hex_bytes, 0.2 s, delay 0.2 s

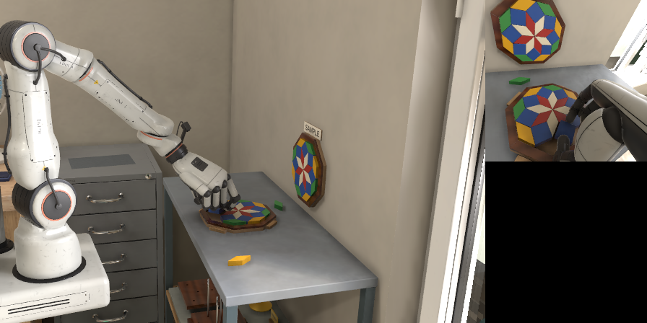R -56 584 1490, 16 94 29, 88 0 -48, 15, tips 24 41 155, 24 92 157, 9 64 89, -14 61 79, -31 60 72. Base. Camera 618, 1 28 96, 100 -3 0

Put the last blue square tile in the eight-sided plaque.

80F818821800800800FFF800800800800800800800800800800800800800800800800800800
